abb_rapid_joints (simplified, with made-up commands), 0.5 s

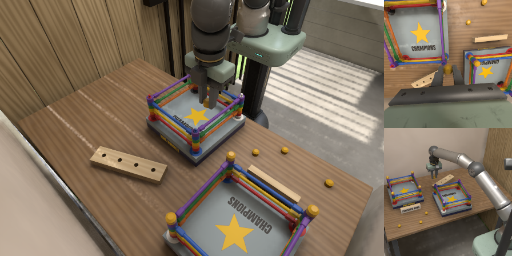R joints -18 53 10 47 -8 81 26, 677 253 255, 0 0 -100, 2 100 0, 22. Torso joints 505. Base. Camera 1035 531 654, -49 -46 -74, -67 74 -2
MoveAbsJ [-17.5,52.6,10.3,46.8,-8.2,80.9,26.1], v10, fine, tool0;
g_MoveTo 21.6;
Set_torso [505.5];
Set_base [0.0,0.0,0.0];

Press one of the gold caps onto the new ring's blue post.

MoveAbsJ [-15.8,56.8,9.8,42.9,-8.1,80.9,23.0], v100, fine, tool0;
g_MoveTo 11.8;
Set_base [0.0,0.2,0.0];
